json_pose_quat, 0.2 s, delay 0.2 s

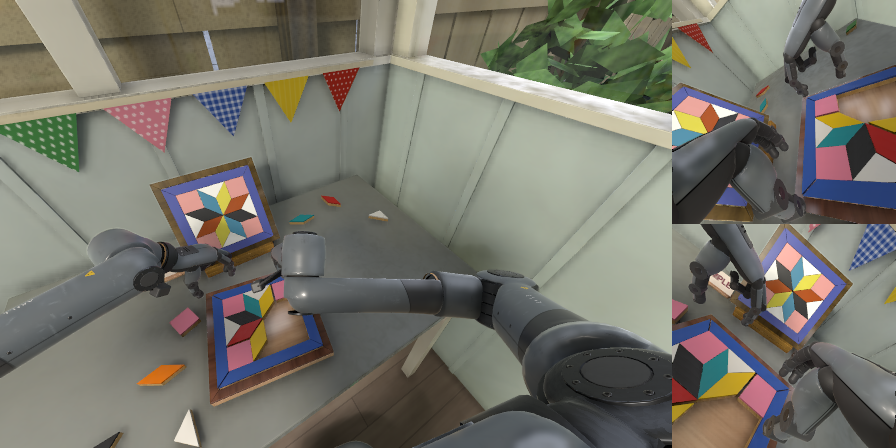R 512 -21 92, 1 0 -100, 98 18 1, 60, tips 17 8 124, 27 85 125, 6 85 125, -13 40 67. L 560 155 87, -1 1 -100, -60 80 1, 66, tips 17 -5 123, 27 -88 125, 6 -89 125, -13 -40 66. Base. Camera 129 -24 624, 69 -22 -69, -30 -95 0
{"right": {"position": [0.512, -0.021, 0.092], "rotation": [0.002, 0.641, 0.767, 0.003], "gripper": 0.060, "thumb": [0.017, 0.008, 0.124], "index": [0.027, 0.085, 0.125], "middle": [0.006, 0.085, 0.125], "ring": [-0.013, 0.040, 0.067]}, "left": {"position": [0.560, 0.155, 0.087], "rotation": [0.003, 0.317, -0.948, -0.006], "gripper": 0.066, "thumb": [0.017, -0.005, 0.123], "index": [0.027, -0.088, 0.125], "middle": [0.006, -0.089, 0.125], "ring": [-0.013, -0.040, 0.066]}, "base": [0.000, 0.000, 0.000]}

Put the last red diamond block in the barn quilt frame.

{"right": {"position": [0.513, -0.021, 0.093], "rotation": [0.002, 0.642, 0.767, 0.003], "ring": [-0.013, 0.040, 0.066]}, "left": {"position": [0.560, 0.155, 0.086], "index": [0.028, -0.088, 0.125], "ring": [-0.013, -0.040, 0.067]}, "base": [-0.001, 0.000, 0.014]}
